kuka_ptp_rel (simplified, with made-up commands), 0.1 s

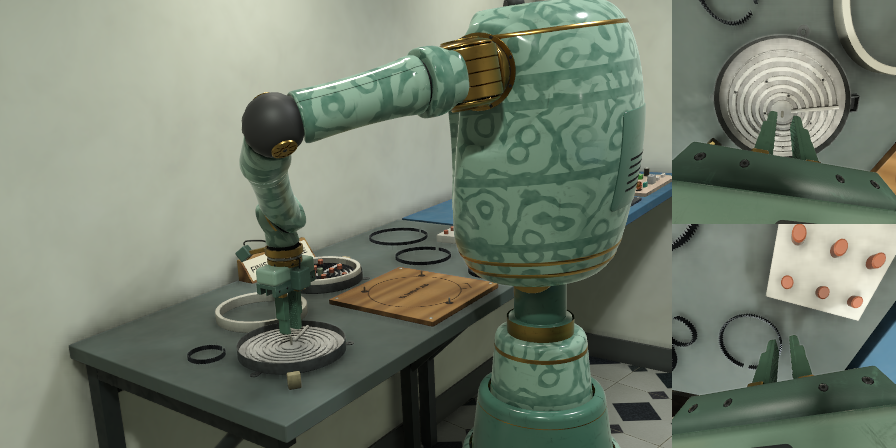R joints 21 89 -68 106 83 -50 16, 245 -502 34, 0 -1 -100, 38 -92 1, 17. L joints 86 54 -124 106 86 -62 71, 378 297 53, 1 0 -100, -12 -99 0, 20. Torso joints 409. Base. Camera -381 1354 551, 51 -83 -23, -86 -51 -7

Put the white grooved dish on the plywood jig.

L: PTP_REL {A1 -0.76, A2 -0.22, A3 0.02, A4 -0.67, A5 -0.56, A6 0.66, A7 -0.27}
